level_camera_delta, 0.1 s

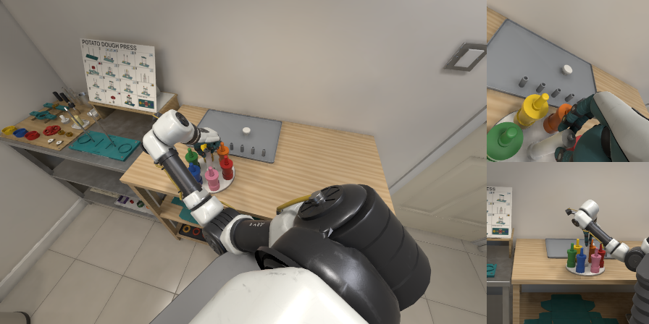R -132 506 470, 0 100 1, 59 0 81, 18, tips 14 27 124, 24 60 126, 6 61 125, -10 42 56, -22 42 51. Base. Head -44 50. Camera 648, 1 77 64, 100 -1 0

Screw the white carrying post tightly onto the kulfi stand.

R498500499500515500499t500499500i500501500m500501500r500500500l501499501 B500500500
